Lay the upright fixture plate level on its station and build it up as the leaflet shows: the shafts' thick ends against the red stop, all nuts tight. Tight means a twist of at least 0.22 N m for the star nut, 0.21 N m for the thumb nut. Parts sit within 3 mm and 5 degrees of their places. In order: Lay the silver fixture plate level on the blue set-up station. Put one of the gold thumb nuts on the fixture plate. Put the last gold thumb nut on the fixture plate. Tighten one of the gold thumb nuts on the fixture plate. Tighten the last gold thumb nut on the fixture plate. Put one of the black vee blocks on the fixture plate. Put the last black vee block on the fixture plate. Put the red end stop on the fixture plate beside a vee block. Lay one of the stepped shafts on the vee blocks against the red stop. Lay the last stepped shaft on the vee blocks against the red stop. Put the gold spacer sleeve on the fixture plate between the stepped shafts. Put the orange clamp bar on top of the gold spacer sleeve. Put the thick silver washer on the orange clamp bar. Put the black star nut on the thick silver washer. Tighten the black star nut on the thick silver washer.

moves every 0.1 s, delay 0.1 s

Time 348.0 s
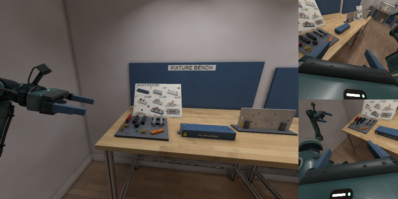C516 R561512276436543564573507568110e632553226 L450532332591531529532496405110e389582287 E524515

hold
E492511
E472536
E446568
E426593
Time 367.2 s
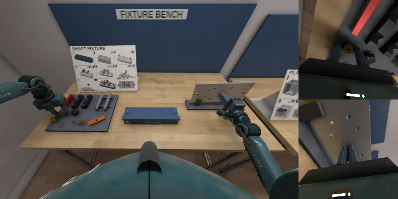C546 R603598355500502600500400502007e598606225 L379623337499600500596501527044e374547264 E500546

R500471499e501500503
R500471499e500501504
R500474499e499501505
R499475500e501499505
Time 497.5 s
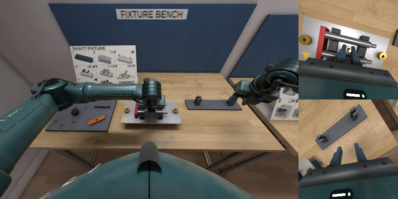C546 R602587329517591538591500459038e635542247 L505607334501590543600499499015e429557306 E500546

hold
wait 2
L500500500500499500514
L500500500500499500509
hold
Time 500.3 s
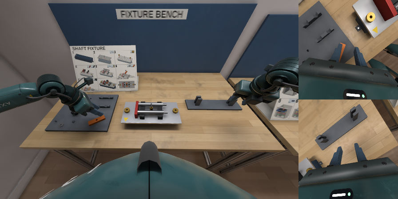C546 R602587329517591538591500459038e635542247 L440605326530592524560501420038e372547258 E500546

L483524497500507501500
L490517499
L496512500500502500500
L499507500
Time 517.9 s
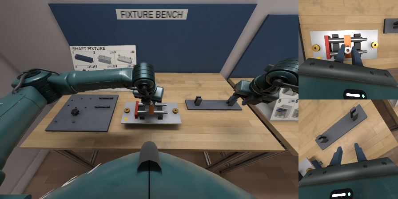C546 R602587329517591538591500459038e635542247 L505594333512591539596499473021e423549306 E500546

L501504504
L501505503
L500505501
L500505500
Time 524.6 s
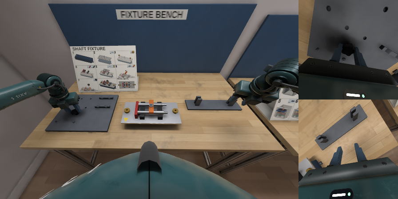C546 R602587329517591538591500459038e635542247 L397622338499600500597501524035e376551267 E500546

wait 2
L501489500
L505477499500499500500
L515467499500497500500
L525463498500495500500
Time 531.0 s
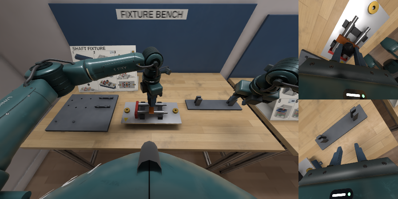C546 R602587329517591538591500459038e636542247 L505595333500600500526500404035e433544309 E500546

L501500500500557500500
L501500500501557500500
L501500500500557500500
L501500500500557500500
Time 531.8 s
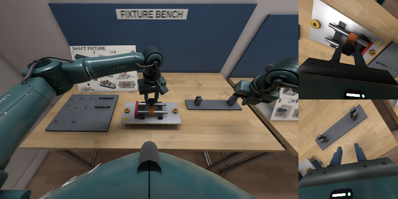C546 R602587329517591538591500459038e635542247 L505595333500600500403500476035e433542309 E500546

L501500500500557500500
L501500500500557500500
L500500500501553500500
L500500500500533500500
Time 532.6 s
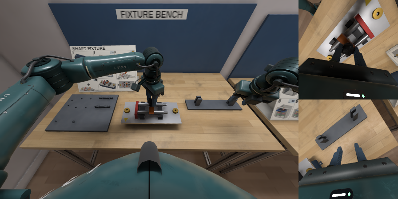C546 R602587329517591538591500459038e635542247 L505595333500600500448500585035e433542309 E500546

L500500500500498500513
L500500500500478500500
L500500500500456500500
L500500500500446500500
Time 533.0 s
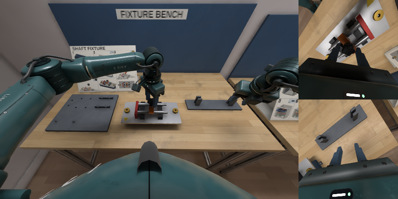C546 R602587329517591538591500459038e635542247 L505595333500600500444500583048e433542309 E500546

L500500500500445500500
L500500500500444500500
L500500500500444500500
L500500500500444500500
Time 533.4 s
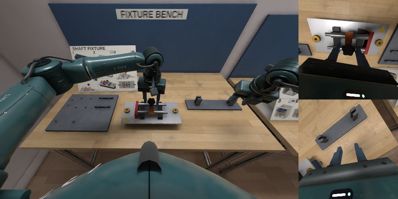C546 R602587329517591538591500459038e635542247 L505595333500600500400500507048e434542309 E500546

L500500500500444500500
L500500500500444500500
L500500500500445500500
L500501500500445500500
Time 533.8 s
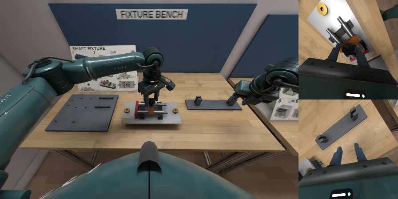C546 R602587329517591538591500459038e635542247 L505595333500600500421500438048e434543309 E500546

L500501500500444500500
L500500500500444500500
L500500500501444500500
L500500500501444500500
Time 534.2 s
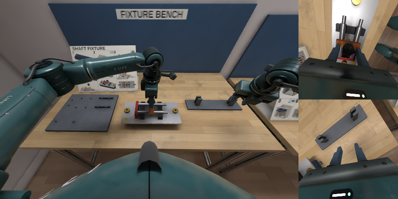C546 R602587329517591538591500459038e635542247 L505595333500600500503500400048e434543309 E500546

L500500500500444500500
L499500500500445500500
L500500500500445500500
L500500500500444500500
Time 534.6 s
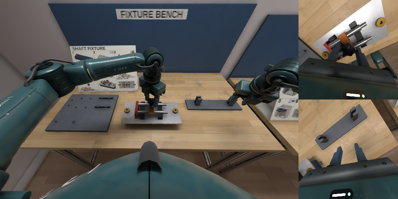C546 R602587329517591538591500459038e635542247 L505595333500600500576501436048e434544309 E500546

L500500500500444500500
L500500500500444500500
L500500500500445500500
L500500500500445500500e499506499
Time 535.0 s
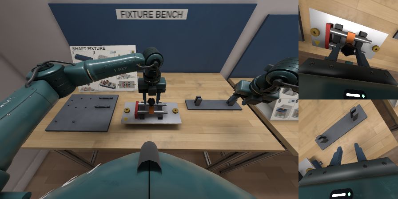C546 R602587329517591538591500459038e635542247 L505595333500600500599500514048e434545309 E500546

L500500500500448500460
L500500500500466500460
L501500500500490500460
L501500500500520500464
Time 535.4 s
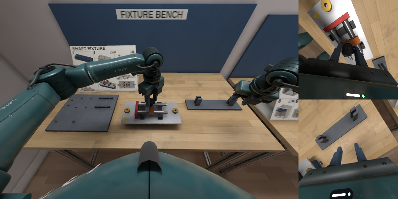C546 R602587329517591538591500459038e635542247 L505595333500600500567500574036e434547309 E500546

L501500500500544500500
L501500500500554500500
L501500499500556500500
L501500499500556500500
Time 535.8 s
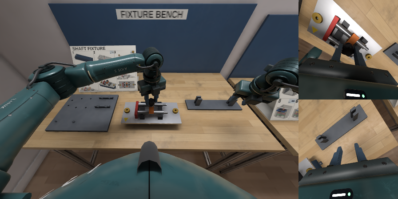C546 R602587329517591538591500459038e635542247 L505596333500600500595500532035e434546309 E500546

L500500499500556500500
L500500499500556500500
L500500499500556500500
L500500500500556500500
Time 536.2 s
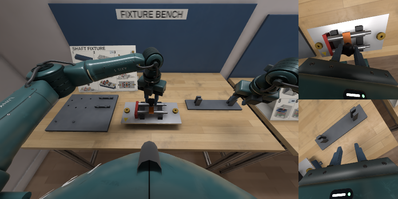C546 R602587329517591538591500459038e635542247 L505596333500600500592500460035e434545309 E500546

L500500500500556500500
L500500500500556500500
L500500500500556500500
L500500500500556500500
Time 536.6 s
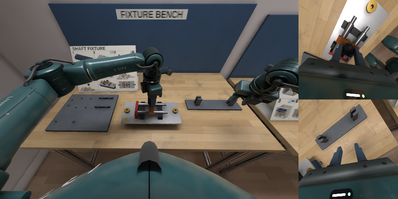C546 R602587329517591538591500459038e635542247 L505596333500600500521500402035e434544309 E500546

L499500500500555500500
L500500501500555500500
L500500501500556500500
L500500501500556500500
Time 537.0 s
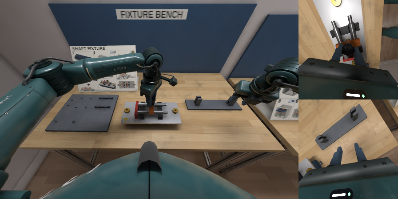C546 R602587329517591538591500459038e635542247 L505596333500600500451500413035e433543309 E500546

L500500501500556500500
L500500501500556500500
L500500501501556500500
L500500501501556500500
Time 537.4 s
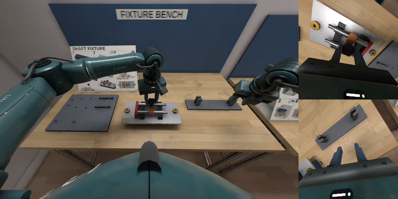C546 R602587329517591538591500459038e635542247 L505596333500600500401500489035e433543309 E500546

L501500501500556500500
L501500501500555500500
L501500501501552500500
L501500501501533500500
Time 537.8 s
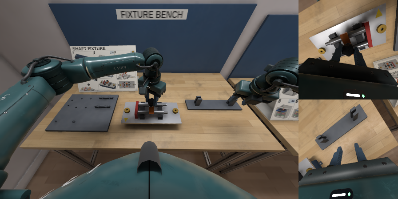C546 R602587329517591538591500459038e636542247 L505596333500600500425500566035e433542309 E500546

L501500501500512500500
hold
hold
L501500501500501500514
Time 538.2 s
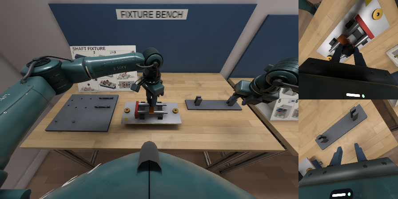C546 R602587329517591538591500459038e636542247 L505596333500600500448500585035e433542309 E500546

L501500501500498500513
L501500500500478500500
L500500500501456500500
L500500500500446500500
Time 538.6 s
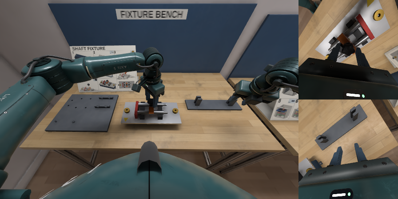C546 R602587329517591538591500459038e635542247 L505596333500600500437500578048e433542309 E500546

L500500500500444500500
L500500500500444500500
L500500500500445500500
L500500500500445500500
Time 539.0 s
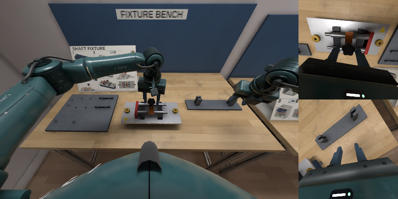C546 R602587329517591538591500459038e635542247 L505596333500600500400500507048e434542309 E500546

L500500500500444500500
L500500500500444499500
L500500500500444499500
L499500500500444500500
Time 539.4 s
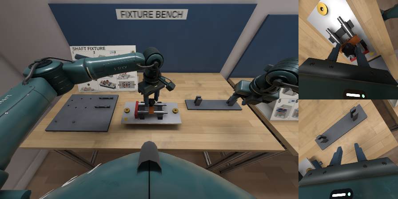C546 R602587329517591538591500459038e635542247 L505596333500600500428500431048e433543309 E500546

L500500499500444500500
L500501499500445500500
L500501500500445500500
L500500501500444500500
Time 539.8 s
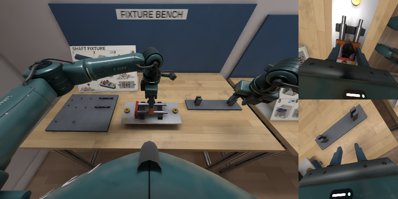C546 R602587329517591538591500459038e635542247 L505596333500600500493500400048e433544309 E500546

L500499500500444500500
L500499500500444500500
L500500500500444500500
L500501500500444500500
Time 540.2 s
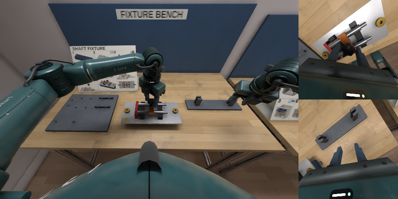C546 R602587329517591538591500459038e635542247 L505596333500600500576500436048e433545309 E500546

L500500500500445500500
L500500499500445500500
L500500499500444500500
L500500500500444500500
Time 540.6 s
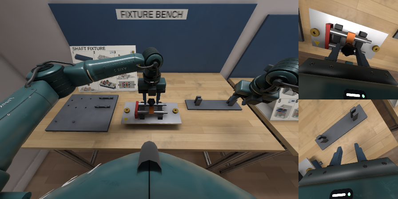C546 R602587329517591538591500459038e635542247 L505596333500600501600500503048e433546309 E500546

L500500501500448500460
L500500501500466500460
L500500500500490500460
L501500500500520500463
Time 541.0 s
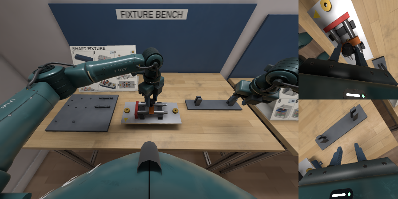C546 R602587329517591538591500459038e635542247 L505596333500600501569500572041e434547309 E500546

L501500500500544500500
L501500500500555500500
L501500500500557500500
L500500500500556500500
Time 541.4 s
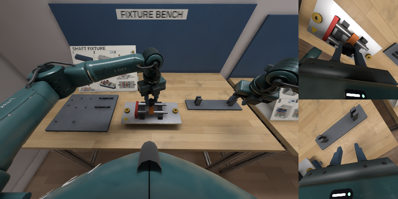C546 R602587329517591538591500459038e636542247 L505596333500600501591500542035e434546309 E500546

L500500500500555500500
L500500500500556500500
L500500500500556500500
L500500500500556500500
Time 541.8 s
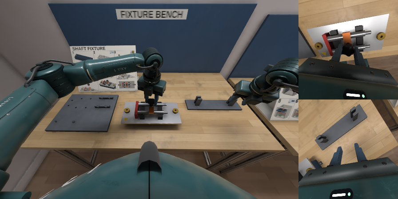C546 R602587329517591538591500459038e635542247 L505596333500600500587500450035e433545309 E500546

L500500500500556500500
L500500500500556500500
L500500500500555500500
L500500500501556500500
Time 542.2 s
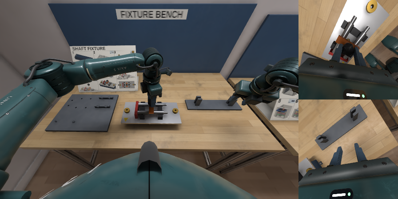C546 R602587329517591538591500459038e635542247 L505596333500600500521500402035e433544309 E500546

L500500500501556500500
L500500501500556500500
L500500501501556500500
L500500501501556500500
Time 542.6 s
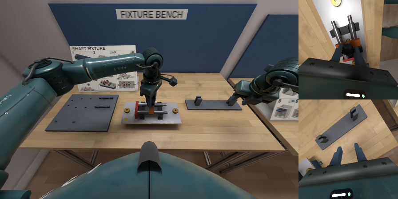C546 R602587329517591538591500459038e635542247 L505596333500600500442500419035e433543309 E500546

L500500501500555500500
L500500501501556500500
L500500501501556500500
L500500501500556500500
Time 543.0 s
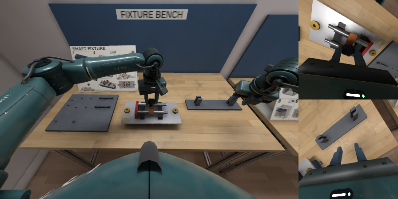C546 R602587329517591538591500459038e635542247 L505596333500600500401500489035e433542309 E500546

L500500501500556500500
L501500501501556500500
L501500501500552500500
L501500501500532500500
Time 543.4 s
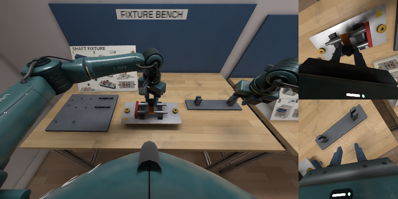C546 R602587329517591538591500459038e635542247 L505596333500600500425499567035e433542309 E500546

L501500501500512500500
hold
hold
L500500500500500500500
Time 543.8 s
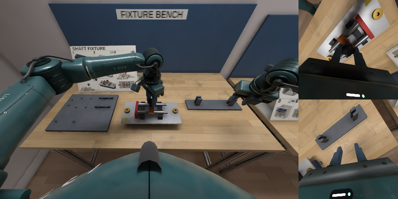C546 R602587329517591538591500459038e635542247 L505596333500600500448500586035e433542309 E500546

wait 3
L501500501500501500514
L501500501500497500513
L501500500500477500500
L500500500500456500500
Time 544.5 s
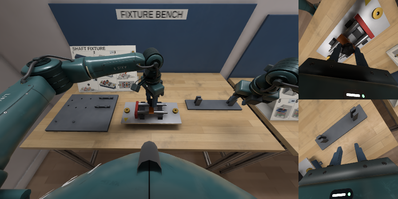C546 R602587329517591538591500459038e635542247 L505596333500600500447499585047e434541309 E500546

L500500500500447500500
L500500500500445500500
L500500500500444500500
L500500500500444500500
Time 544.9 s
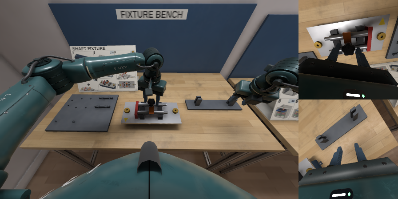C546 R602587329517591538591500459038e635542247 L505596333500600500407500538048e434542309 E500546

L499500500501444500500
L500500500501444500500
L500500500500444499500
L500500500500445499500
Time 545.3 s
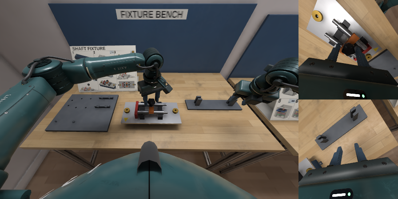C546 R602587329517591538591500459038e635542247 L505596333499600501415500447048e434542309 E500546

L500500500500445500500
L500501499500444500500
L500501500500444500500
L500500500500444500500
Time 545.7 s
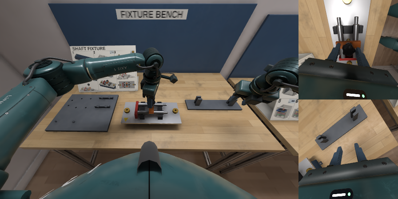C546 R602587329517591538591500459038e635542247 L505596333500600501472501404048e434543309 E500546

L500500500500444499500
L500500500500444499500
L500500500500445500500
L500500500500445500500
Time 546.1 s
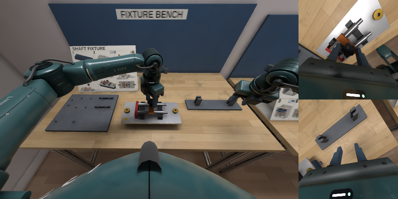C546 R602587329517591538591500459038e635542247 L505596333500600500562500421048e433544309 E500546

L500500500500444500500
L500500500500444500500e502506500
L500500500500444500500
L500500500500444500500
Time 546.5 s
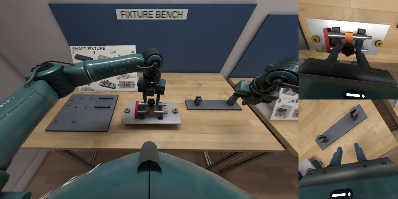C546 R602587329517591538591500459038e635542247 L505596333500600501600500493048e434546309 E500546

L500499500500444500500
L500500500500448500460
L500501500500467500460
L500500500500490500460
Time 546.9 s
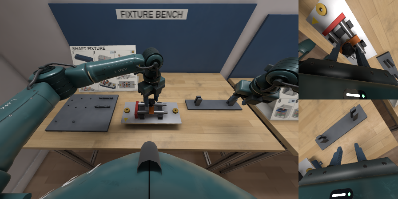C546 R602587329517591538591500459038e635542247 L505596333500600501573500568044e434547309 E500546

L501500500500520500463
L501500500500544500500
L501500500500554500500
L500500500500556500500
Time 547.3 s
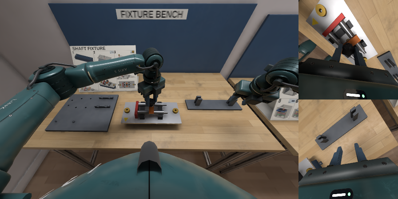C546 R602587329517591538591500459038e636542247 L505596333500600501586500551035e434547309 E500546

L500500500500556500500
L500500500500556501500
L500500500500556500500
L500500500500556500500
